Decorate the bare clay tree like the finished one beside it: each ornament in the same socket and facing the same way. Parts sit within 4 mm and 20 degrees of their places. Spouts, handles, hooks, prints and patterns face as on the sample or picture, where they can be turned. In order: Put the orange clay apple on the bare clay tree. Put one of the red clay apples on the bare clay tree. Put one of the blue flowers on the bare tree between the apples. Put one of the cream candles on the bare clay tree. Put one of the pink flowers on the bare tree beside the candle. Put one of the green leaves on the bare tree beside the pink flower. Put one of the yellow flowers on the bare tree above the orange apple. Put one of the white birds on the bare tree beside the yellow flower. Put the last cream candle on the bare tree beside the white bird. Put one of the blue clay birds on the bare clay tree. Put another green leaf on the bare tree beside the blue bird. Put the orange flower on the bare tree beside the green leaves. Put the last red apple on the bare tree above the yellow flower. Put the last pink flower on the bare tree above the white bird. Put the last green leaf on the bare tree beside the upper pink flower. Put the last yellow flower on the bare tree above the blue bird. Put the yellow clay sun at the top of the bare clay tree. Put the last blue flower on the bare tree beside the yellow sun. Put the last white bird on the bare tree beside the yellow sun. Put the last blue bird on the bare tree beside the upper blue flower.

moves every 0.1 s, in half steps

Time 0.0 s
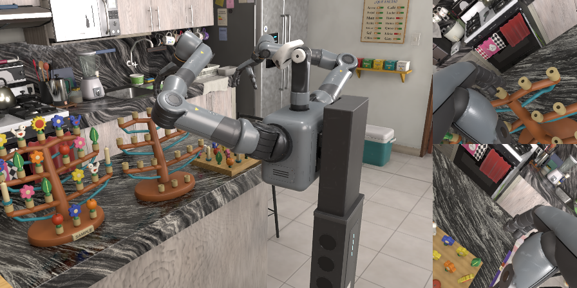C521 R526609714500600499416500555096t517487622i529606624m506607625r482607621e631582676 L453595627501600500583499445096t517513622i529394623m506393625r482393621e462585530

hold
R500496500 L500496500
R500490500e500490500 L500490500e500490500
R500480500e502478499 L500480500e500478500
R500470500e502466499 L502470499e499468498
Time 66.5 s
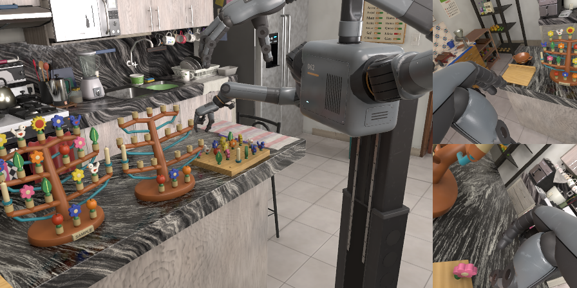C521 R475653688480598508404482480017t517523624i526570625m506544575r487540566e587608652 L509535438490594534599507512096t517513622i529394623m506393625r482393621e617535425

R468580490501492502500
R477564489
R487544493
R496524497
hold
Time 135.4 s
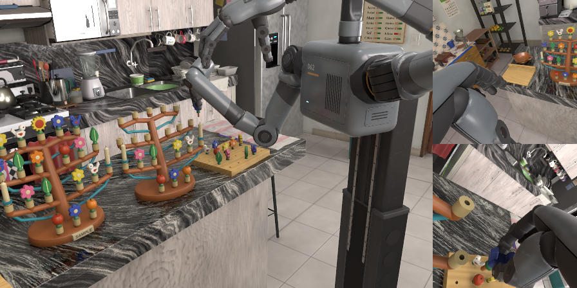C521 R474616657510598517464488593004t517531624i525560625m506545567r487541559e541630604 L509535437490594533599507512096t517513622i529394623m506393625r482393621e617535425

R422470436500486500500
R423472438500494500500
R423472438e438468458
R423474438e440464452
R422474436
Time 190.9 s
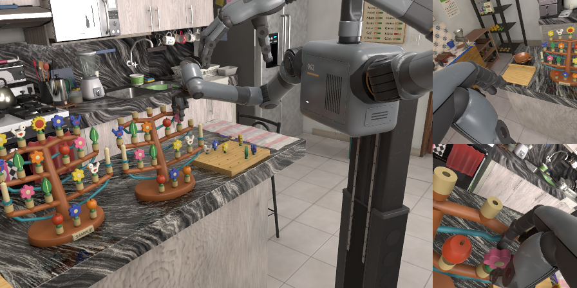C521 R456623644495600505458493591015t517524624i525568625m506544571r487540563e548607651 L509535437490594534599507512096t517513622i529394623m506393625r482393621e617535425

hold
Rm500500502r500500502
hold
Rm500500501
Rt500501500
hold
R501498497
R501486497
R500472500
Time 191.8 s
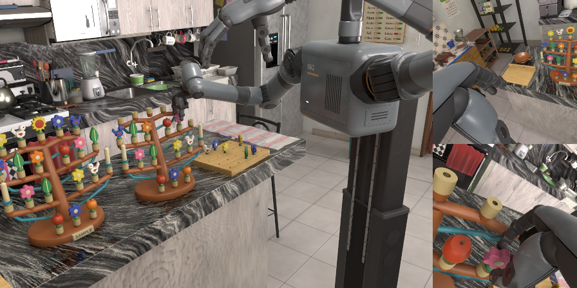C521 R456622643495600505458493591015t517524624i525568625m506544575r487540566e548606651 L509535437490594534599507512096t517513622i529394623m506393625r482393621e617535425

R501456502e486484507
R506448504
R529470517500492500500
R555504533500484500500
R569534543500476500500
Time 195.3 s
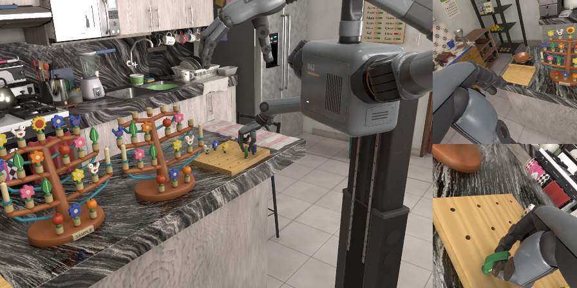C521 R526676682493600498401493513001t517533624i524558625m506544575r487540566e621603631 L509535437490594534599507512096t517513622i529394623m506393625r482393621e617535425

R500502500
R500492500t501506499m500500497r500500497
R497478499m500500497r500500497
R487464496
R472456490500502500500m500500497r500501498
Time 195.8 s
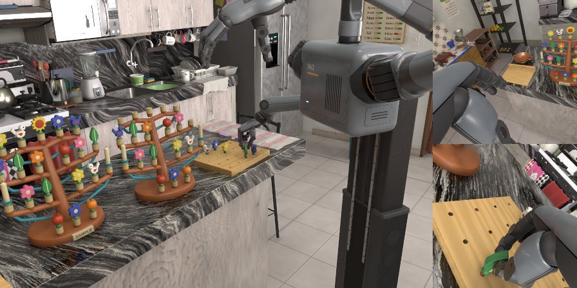C521 R525672681493600498401493513000t516534624i524558625m506544570r487540561e622602631 L509535438490594533599507512096t517513622i529394623m506393625r482393621e617535425

R449452483500510500500
R427450481500518500500
R415448483500524500500
R411446489502528499500e442554501
R411442494503530501500
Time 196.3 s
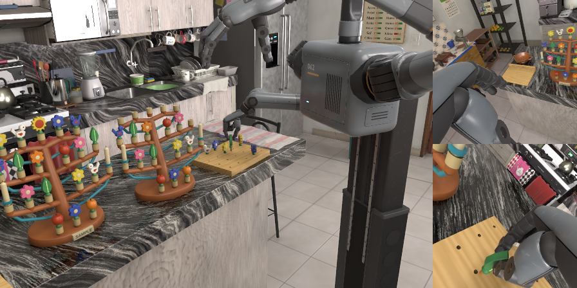C521 R506658677493600499405494529000t516534624i524558625m506544568r487541560e613611632 L509535437490594533599507512096t517513622i529394623m506393625r482393621e617535425

R416440494501532502500
R426436486500534500500
R436434476500536500500
R450432467500538500500
R460430457500538500500
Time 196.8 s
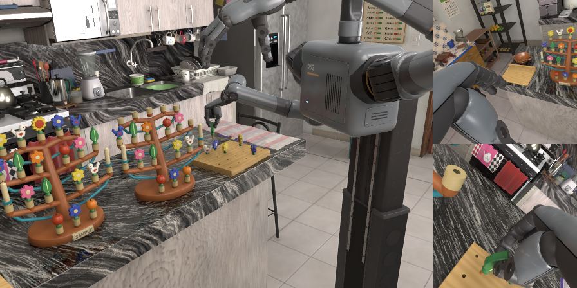C521 R489643674493600502417493555000t516534624i524558625m506544568r487541560e593621634 L509535438490594533599507512096t517513622i529394623m506393625r482393621e617535425

R469428453500536500500
R470428450500536500500
R463424454500536500500
R455422460500534500500
R449422466499532498500
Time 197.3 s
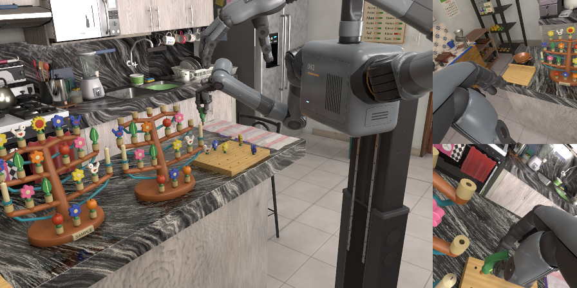C521 R478621660493600504443493582000t516534624i524558625m506544568r487541560e570624635 L509535437490594533599507512096t517513622i529394623m506393625r482393621e617535425

R445426467499530498500
R450448472500522500500
R462478479500514500500
R480504488e480494501
R495520496
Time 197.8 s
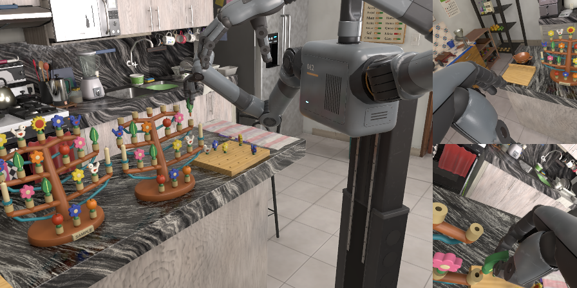C521 R467610654495600505459493591000t516534624i524558625m506544568r487541560e549621636 L508535437490594533599507512096t517513622i529394623m506393625r482393621e617535425

R501518502
hold
hold
hold
hold
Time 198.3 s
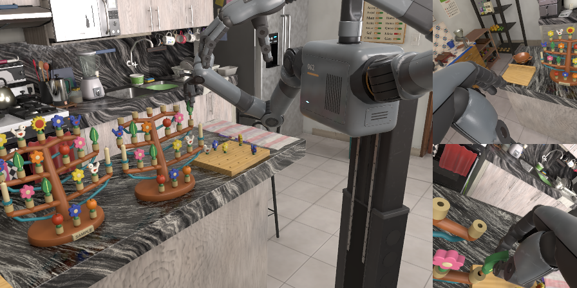C521 R466613654495600505458493591000t516534624i524558625m506544568r487541560e550621636 L508535437490594533599507512096t517513622i529394623m506393625r482393621e617535425

hold
R503500501
R502502504
R502504504
R500508500
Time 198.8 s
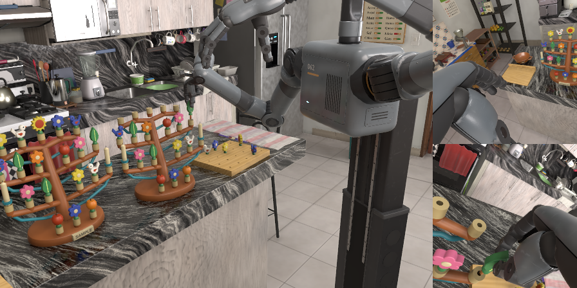C521 R467613654495600505458494591000t516534624i524558625m506544568r487541560e551621636 L509535437490594534599507512096t517513622i529394623m506393625r482393621e617535425

R500512500
R500512500
R500508500
Rt502506498i499493497m500500499r500501499
hold
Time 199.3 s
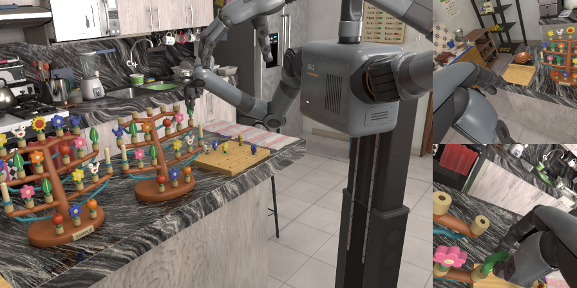C521 R467616654495600505458493591000t516534624i524558625m506544567r487541560e552622635 L509535437490594534599507512096t517513622i529394623m506393625r482393621e617535425

hold
R500506500
R500514500
R500516500
R500514500
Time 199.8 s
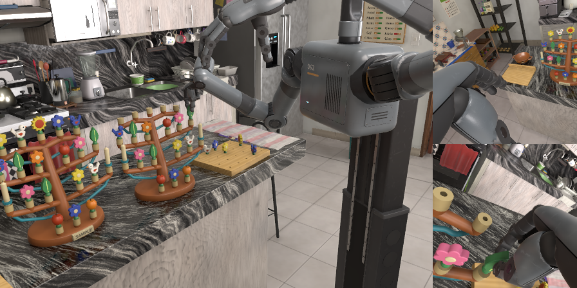C521 R467618654495600505458493591000t517534624i524557625m506544567r487542560e553623635 L509535437490594534599507512096t517513622i529394623m506393625r482393621e617535425

hold
R500502500
hold
hold
Rt502503499i500497499
Rt500499500i500499500
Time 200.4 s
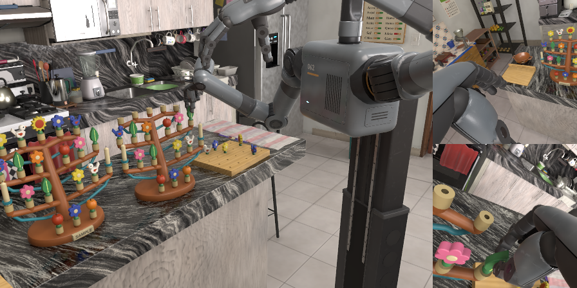C521 R467619654495600505458493591000t517534623i524558625m506544567r487542560e554623635 L509535437490594534599507512096t517513622i529394623m506393625r482393621e617535425

Ri500501500
Rt500499500i500502500
Rt500498500i500502500
Rt500497500i500503500
R502500499t500492500i501508500m500500503r500499503
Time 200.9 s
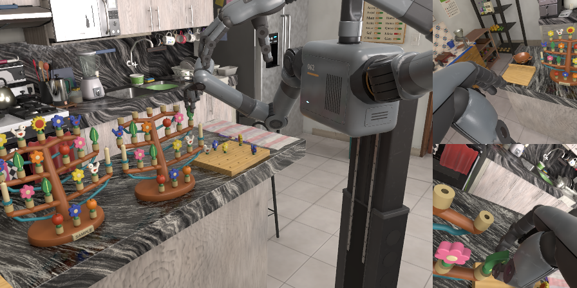C521 R467619654495600505458493591005t516531624i525560625m506544567r487542560e554623635 L509535437490594534599507512096t517513622i529394623m506393625r482393621e617535425

Rt500492500i501509500m500500505r500499505
Rm500500506r500499505
Rm500500505r500499504
hold
hold
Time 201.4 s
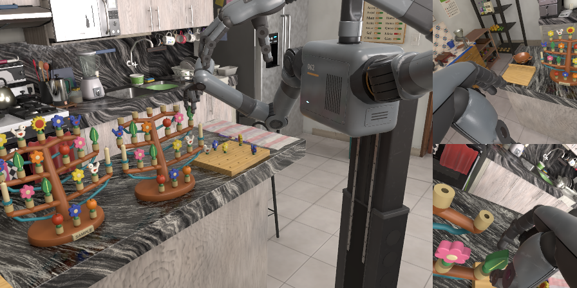C521 R467619654495600505458493591017t516523624i526569625m506544574r487540566e554623635 L508535437490594534599507512096t517513622i529394623m506393625r482393621e617535425

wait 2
R500494500
R500482500
R500466500
R500450500
R510458511
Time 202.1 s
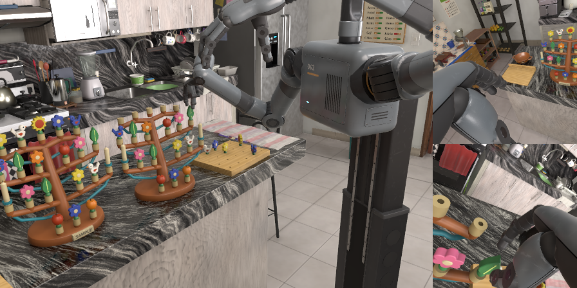C521 R467612654494600505458493591017t516523624i526569625m506544574r487540566e550621635 L509535437490594534599507512096t517513622i529394623m506393625r482393621e617535425

R526488534500496500500
R540524552500492500500e561506514
R546548560500490500500
R547562561500490500500
R546570560500488500500
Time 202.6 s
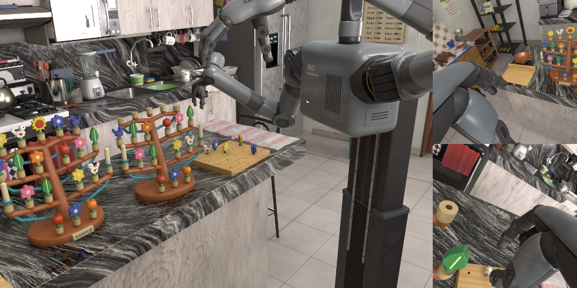C521 R475617665494600504453494588017t516523624i526569625m506544574r487540566e565623637 L509535437490594534599507512096t517513622i529394623m506393625r482393621e617535424

R544570556502488499500
R544570556502488499500
R543570557500488500500e575496489
R543572559500486500500e569492490
R545572558501486502500e560492490
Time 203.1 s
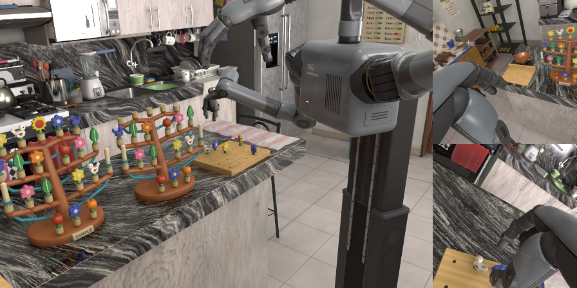C521 R488638682495600504442494581017t516523624i526569625m506544574r487540566e585623634 L508535437490594534599507512096t517513622i529394623m506393625r482393621e617535425

R544572556501488502500
R542572555500488500500
R541572553500490500500
R539570550500492500500
R533566544500492500500
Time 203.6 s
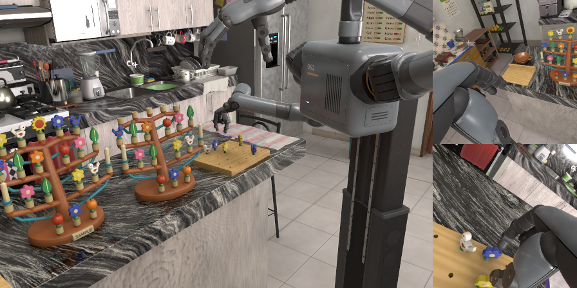C521 R500657697494600503434494575017t516523624i526569625m506544574r487540566e596621633 L508535437490594534599507512096t517513622i529394623m506393625r482393621e617535424

R523558531
R512548514
R502532504
R499514498
hold
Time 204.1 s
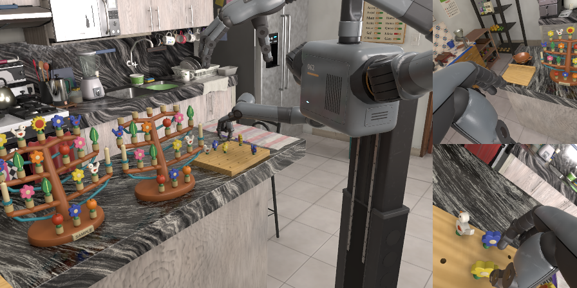C521 R503668701494600503432494573017t516523624i526569625m506544574r487540566e596621632 L508535437490594534599507512096t517513622i529394623m506393625r482393621e617535424

hold
R500498500
hold
R500502500t501504500i500497500
R498516501t500506500i499495500
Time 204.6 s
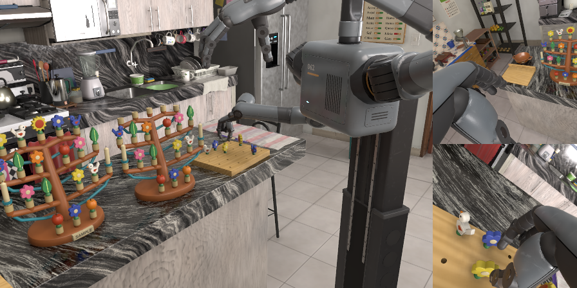C521 R503668701494600503432494573017t516523624i526569625m506544574r487540566e596621631 L509535437490594533599507512096t517513622i529394623m506393625r482393621e617535425

R498530501503498501500
R498540501t500504500i500495500
R500542500500500500500t500504500i499495500
R500532500t500504500i499495500
R500518500t500504500i499494500
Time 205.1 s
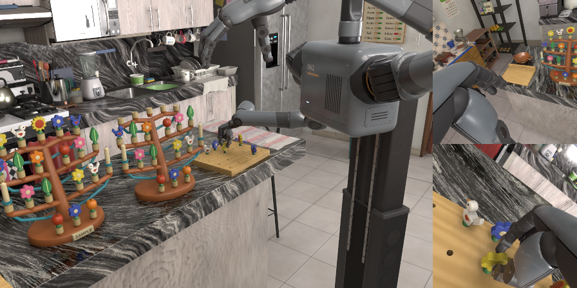C521 R502677701494600503432493573004t517531624i525561625m506544574r487540566e594623630 L509535437490594534599507512096t517513622i529394623m506393625r482393621e617535425

R500508500t500499500i499494500
Rt501503499i500496499
Rt501506498i500496497m500500497r500500498
R500502500r500500497
R500490500i500496498m500500497
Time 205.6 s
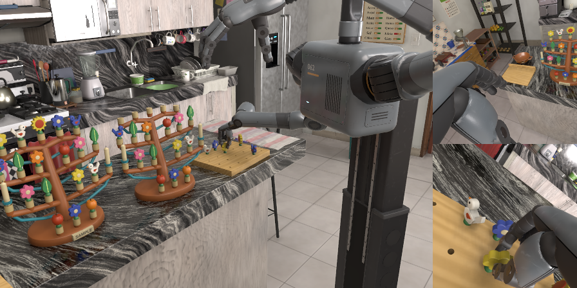C521 R502678701493600504432493573003t516532623i525559625m506544573r487540565e594624629 L509535437490594534599507512096t517513622i529394623m506393625r482393621e617535425

R500476500t501503499m500500497r500500497
R500456500m500500497
R500440500r500501498
R500420500t501504499m500500498
R500406500500502500500t501505499r500501498
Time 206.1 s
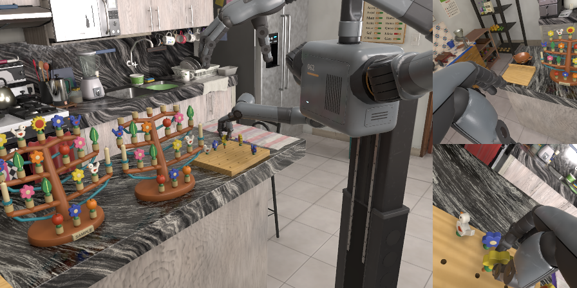C521 R502665701493600504432493573003t516532623i525559624m506544568r487541561e596621632 L509535437490594534599507512096t517513622i529394623m506393625r482393621e617535425

R496398497500504500500e509478527
R492398493500504500500e502478530
R486400487500504500500e493482530
R478402480500506500500
R468406472
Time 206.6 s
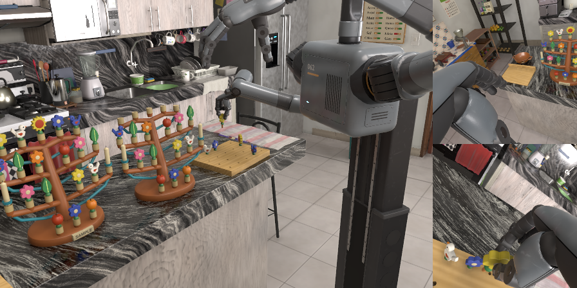C521 R499638699493600504435492576003t516532623i525559624m506544568r487541560e596616639 L509535437490594533599507512096t517513622i529394623m506393625r482393621e617536424

R460410466499504498500
R453416461499506498500
R448422455500506500500
R442430449500506500500
R439436446498506501500e431482531
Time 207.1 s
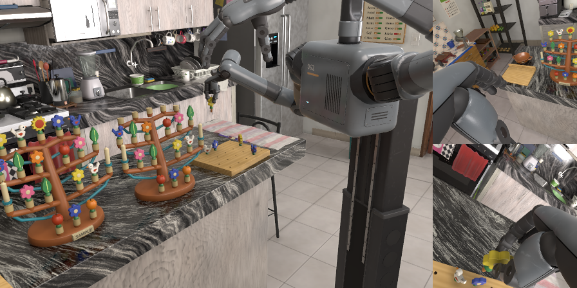C521 R487616687494600505439493579003t516532623i525559624m506544568r487541560e581614648 L509535438490594533599507512096t517513622i529394623m506393625r482393621e617536424

R435442443500506500500
R432448442500506500500
R431452441500506500500
R431452439500506500500
R429456440500504500500
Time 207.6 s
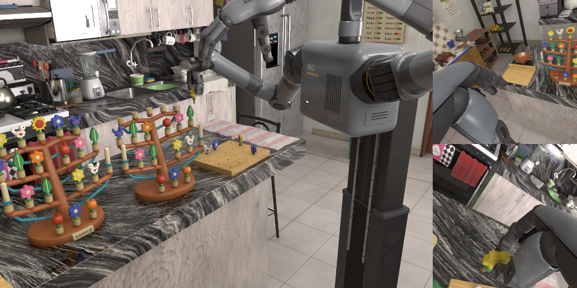C521 R468602671494600505444493582003t516532623i525559624m506544568r487541560e559608653 L509535437490594533599507512096t517513622i529394623m506393625r482393621e617535425

R428458438498504501500e414464503
R427462436498506501500e414460499
R429464435500506500500
R427466436500506500500
R426466434498506501500
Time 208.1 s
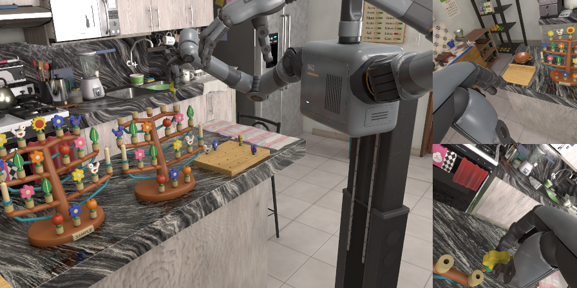C521 R448592654495600505448493585003t516532623i525559624m506544568r487541560e535597651 L509535437490594533599507512096t517513622i529394623m506393625r482393621e617535425

R426468434498506501500
R426470434501504502500
R427474436501504502500
R424476435499504503500
R423480434498504501500
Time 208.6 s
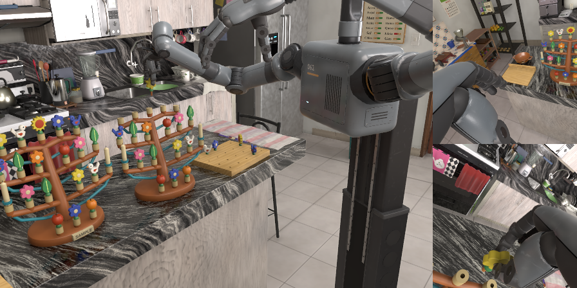C521 R430585638495600506453493588003t516532623i525559624m506544568r487541560e514587639 L508535437490594533599507512096t517513622i529394623m506393625r482393621e617535425

R422484432498504501500
R422490430499504503500
R422500432499504503500e448462425
R430522437
R441544447499502503500
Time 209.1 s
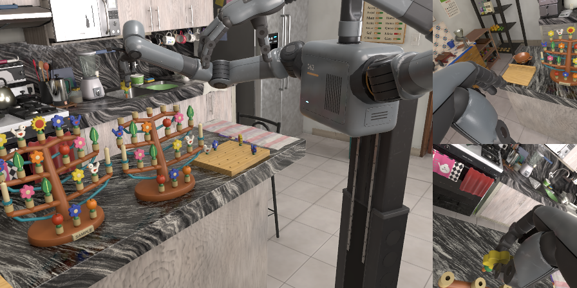C521 R410583620496600505457493590003t516532623i525559624m506544568r487541560e499577620 L508535437490594533599507512096t517513622i529394623m506393625r482393621e617535425

R463562467498502501500
R484564486
R496556497501500502500
R501540502
R503520501
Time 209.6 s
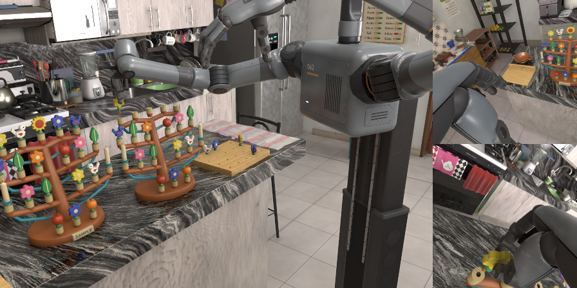C521 R403597614495600506458493591003t516532623i525559624m506544568r487541560e498581614 L508535437490594534599507512096t517513622i529394623m506393625r482393621e617535425

R502506499
hold
hold
R501502497
R502504495
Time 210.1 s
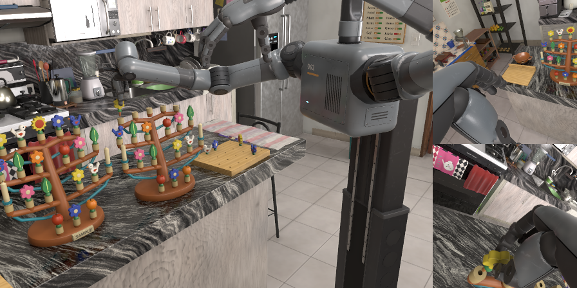C521 R403599614495600505458493590003t516532623i525559624m506544568r487541560e499582615 L508535437490594534599507512096t517513622i529394623m506393625r482393621e617535425

R503504496
R502504499
R502504499
R502508499
R500512500
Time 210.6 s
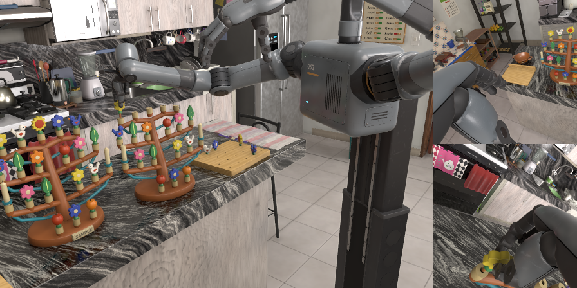C521 R403601613495600505458493590003t516532623i525559624m506544568r487541560e499583615 L508535437490594534599507512096t517513622i529394623m506393625r482393621e617535425

R500512500
R500508500
hold
hold
hold
R500506500
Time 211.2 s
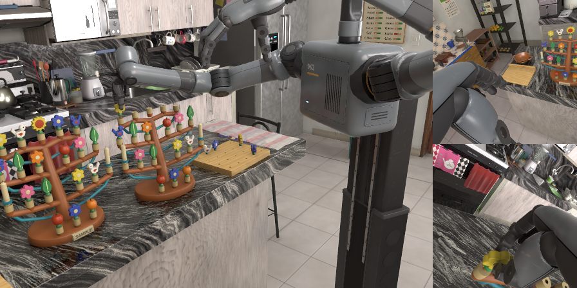C521 R403603613495600505458493590003t516532623i525559624m506544568r487541560e499584615 L508535437490594534599507512096t517513622i529394623m506393625r482393621e617535425

R498514501
R499516503t502505499m500500499
R499512503
hold
hold
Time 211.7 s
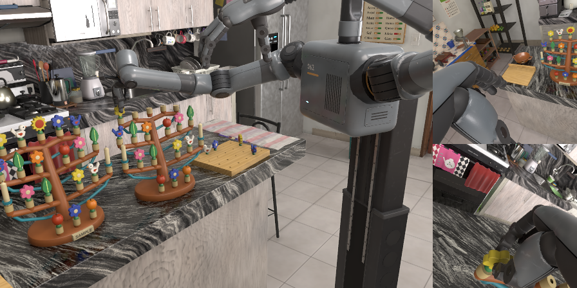C521 R403606614495600505458493590003t517532623i525559625m506544567r487541560e500585614 L508535437490594534599507512096t517513622i529394623m506393625r482393621e617535425

hold
Rt501502500i500498500
Rt499500500i500499500
Rt500499500i500501500
Rt500498500i500501500
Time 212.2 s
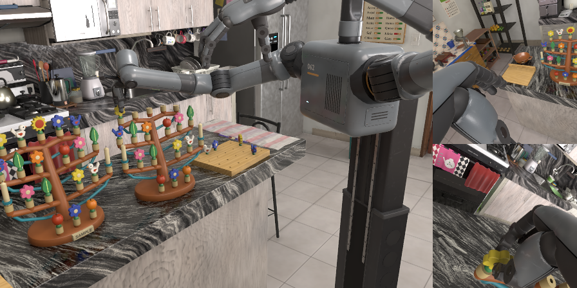C521 R403606613495600505458493590004t516531623i525560625m506544567r487541560e500585614 L509535437490594534599507512096t517513622i529394623m506393625r482393621e617535425

Rt500497500i500502500
Rt500497500i500503500
Rt500493500i501508500m500500503r500499503
Ri501508500m500500505r500499505
Rt500495500m500500506r500499505
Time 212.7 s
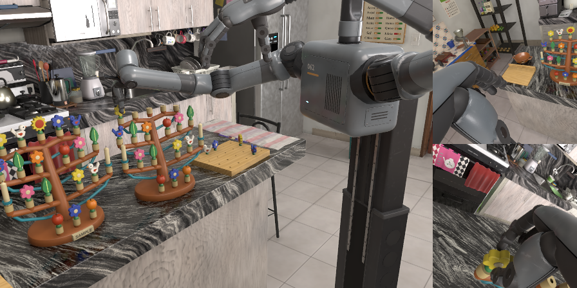C521 R403606614495600505458493590014t516525623i525568625m506544569r487540562e500585615 L508535437490594534599507512096t517513622i529394623m506393625r482393621e617535425

Rm500500505r500500504
hold
hold
Rm500500501
R502500499
R502492499
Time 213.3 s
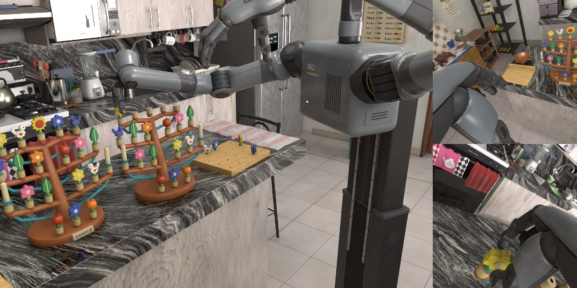C521 R403606613495600505458493590018t516523623i526570625m506544575r487540566e500585615 L508535437490594534599507512096t517513622i529394623m506393625r482393621e617535425

R500478500
R500460500
R503444501
R518446518500498500500e501482524
R544470547500494500500e527508565
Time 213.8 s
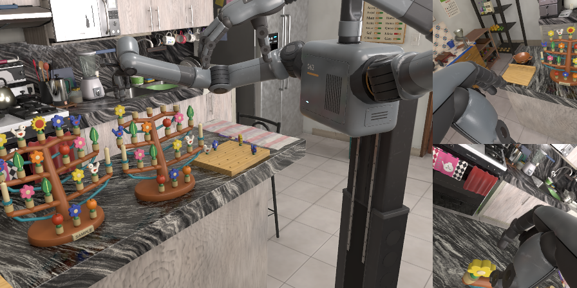C521 R405594616495600506457493590018t516522623i526570625m506544575r487540566e499581616 L508535437490594534599507512096t517513622i529394623m506393625r482393621e617535425

R566494572499490498500e551530591
R573508582499486498500
R573516582500484500500
R573520577500484500500
R572520575499484498500
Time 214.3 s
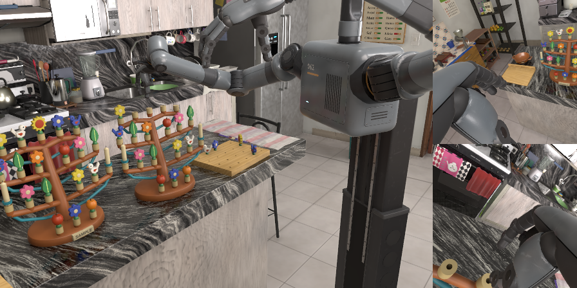C521 R423597635494600504447493584018t516522623i526570625m506544575r487540566e516590640 L509535438490594533599507512096t517513622i529394623m506393625r482393621e617535424

R571522574501484497500
R571524574502482499500
R572524575500482500500
R573526577499482498500e597522540
R570528576501480497500
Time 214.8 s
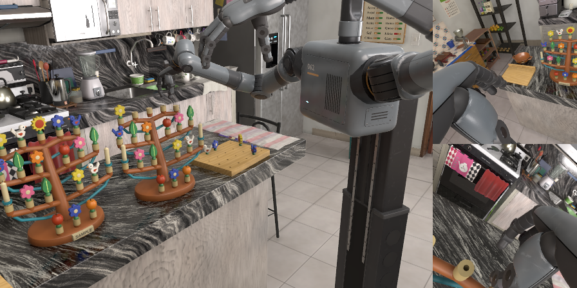C521 R444604658493600503432493573018t516522623i526570625m506544575r487540566e541597654 L509535437490594534599507512096t517513622i529394623m506393625r482393621e617535425

R570526576502480499500
R571528574500480500500
R571530574500480500500
R571530574502480499500
R571532574502480499500
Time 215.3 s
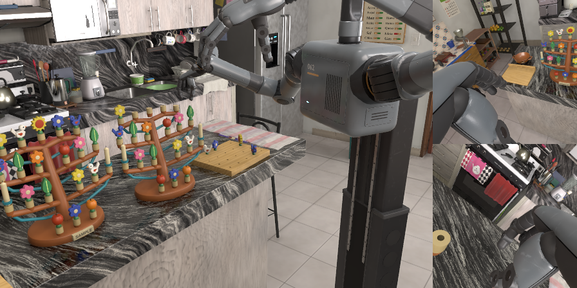C521 R463611678493600503419492558018t516522623i526570625m506544575r487540566e566604657 L509535437490594534599507512096t517513622i529394623m506393625r482393621e617535425

R571534574499478498500e577506497
R571536574499478498500e572502495
R571536574500480500500e565500491
R570538570500480500500
R571540569500480500500
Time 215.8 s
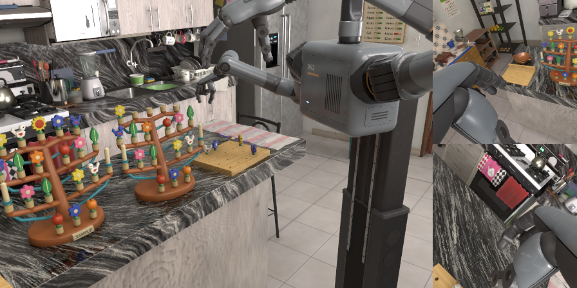C521 R482621697492600501409493541018t516522623i526570625m506544575r487540566e584605655 L509535437490594534599507512096t517513622i529394623m506393625r482393621e617535424

R570544567502480499500
R571548565502480499500
R569552561500482500500
R569558559500482500500
R567562556500482500500
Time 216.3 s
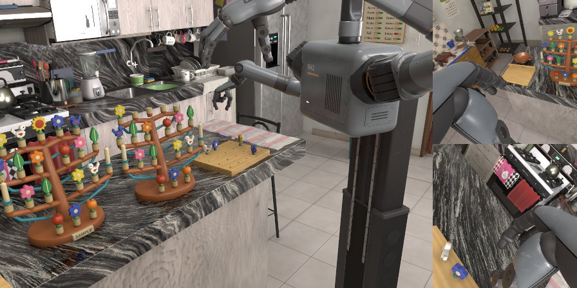C521 R499634713492600500404492526018t516522623i526570625m506544575r487540566e594604653 L509535437490594534599507512096t517513622i529394623m506393625r482393621e617535425

R565568548500482500500
R562574542502484499500
R558582535502486499500
R550582528500488500500
R545580522500490500500
